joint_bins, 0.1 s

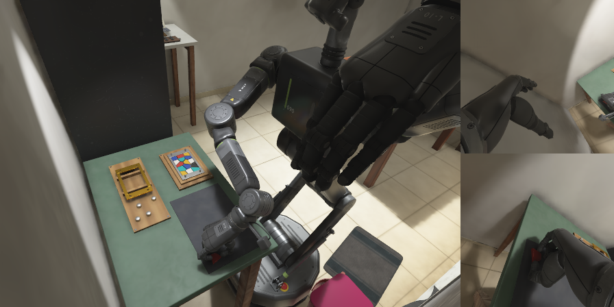R joints 71 -17 -98 63 -145 85 -81, 472 177 3, 3 -1 -100, 98 -20 3, 13, tips 18 27 107, 17 65 108, 7 44 68, -9 41 60, -21 40 54. L joints -17 139 45 59 122 -87 6, 456 401 577, 0 0 -100, -100 0 0, 96, tips 15 12 123, 21 -106 124, 4 -106 125, -13 -107 122, -28 -104 102. Torso joints 339. Base. Camera 689 528 756, -43 -63 -65, -85 52 6

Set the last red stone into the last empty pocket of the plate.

129 128 128 129 129 129 128 0 128 128 128 128 128 128 128 128 127 128 128 128 128 128 128 128 128 128 128 128 128 128 255 128 128 128 128 128 128 128 128 128 128 128 128 128 128 128 128 128 128 128
